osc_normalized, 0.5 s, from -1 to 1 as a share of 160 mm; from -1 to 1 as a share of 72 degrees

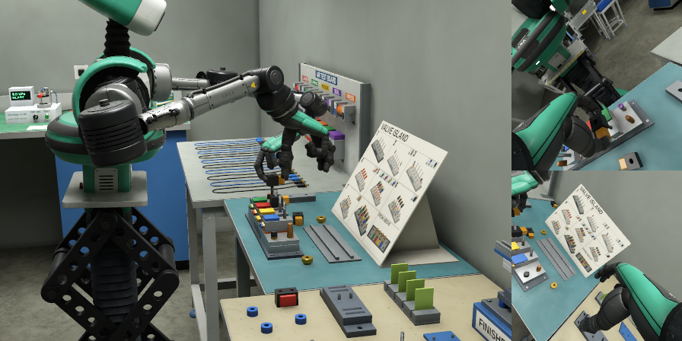R 399 -305 254, 1 -1 -100, 94 35 1, 82, tips 15 -2 124, 24 95 126, 7 95 125, -10 40 66, -21 39 59. L 413 78 139, -1 -3 -100, 100 -2 -1, 42, tips 15 -18 124, 24 -75 126, 6 -75 125, -10 -42 56, -22 -42 51. Base. Camera 78 -1557 582, 16 95 -25, 98 -17 -2

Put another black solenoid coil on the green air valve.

[0.000, 0.000, 0.000, 0.000, 0.000, 0.000, -0.72, 0.000, 0.000, 0.000, 0.000, 0.000, 0.000, 0.000, 0.000, 0.000, 0.000, 0.000, 0.000, 0.000, 0.000, 0.000, 0.010, 0.015, -0.145, -0.027, 0.027, -0.001, 0.44, 0.000, 0.000, 0.000, 0.000, 0.000, 0.000, 0.000, 0.000, 0.000, 0.000, 0.000, 0.000, 0.000, 0.000, 0.000, 0.000, 0.000, 0.000]
